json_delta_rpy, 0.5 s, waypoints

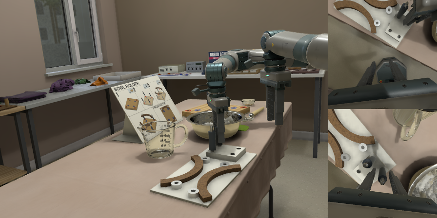R 667 -63 60, -1 0 -100, 1 -100 0, 50. L 513 95 158, 0 0 -100, 1 -100 0, 50. Base. Camera 951 1036 445, -7 -97 -22, -99 9 -8

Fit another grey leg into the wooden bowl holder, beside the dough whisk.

{"right": {"position": {"x": -0.5, "y": -0.2, "z": -2.6}, "rotation": {"roll": 0.3, "pitch": -0.4, "yaw": 0.0}, "grip": 0.02}, "left": {"position": {"x": 0.0, "y": 0.1, "z": 0.0}}, "base": {"forward": -0.1, "left": 0.1, "turn_left": 0.0}}
